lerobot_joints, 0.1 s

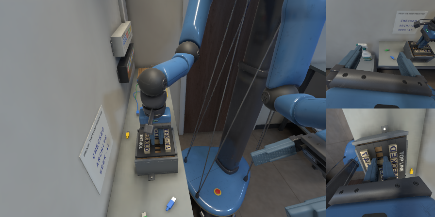R joints -41 31 70 0 -101 152, 486 138 126, 0 0 -100, 93 -36 0, 17. L joints 67 2 119 67 -101 109, 402 455 292, 84 -33 -42, -43 -89 -16, 94. Torso joints 803. Base. Camera 620 515 552, -32 -74 -59, -91 42 -3
{"right_j1.pos": -41.1, "right_j2.pos": 31.2, "right_j3.pos": 69.5, "right_j4.pos": -0.2, "right_j5.pos": -100.8, "right_j6.pos": 152.3, "right_grip.pos": 18, "left_j1.pos": 66.9, "left_j2.pos": 1.8, "left_j3.pos": 119.0, "left_j4.pos": 67.4, "left_j5.pos": -101.0, "left_j6.pos": 108.9, "left_grip.pos": 100, "t1.pos": 803.3, "forward.pos": 0.0, "left.pos": 0.0, "turn_left.pos": 0.0}

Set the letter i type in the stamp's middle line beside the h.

{"right_j1.pos": -41.1, "right_j2.pos": 31.0, "right_j3.pos": 68.7, "right_j4.pos": -0.2, "right_j5.pos": -99.7, "right_j6.pos": 152.2, "right_grip.pos": 14, "left_j1.pos": 66.9, "left_j2.pos": 1.8, "left_j3.pos": 119.0, "left_j4.pos": 67.5, "left_j5.pos": -101.1, "left_j6.pos": 108.9, "left_grip.pos": 100, "t1.pos": 803.4, "forward.pos": 0.0, "left.pos": -0.1, "turn_left.pos": 0.0}
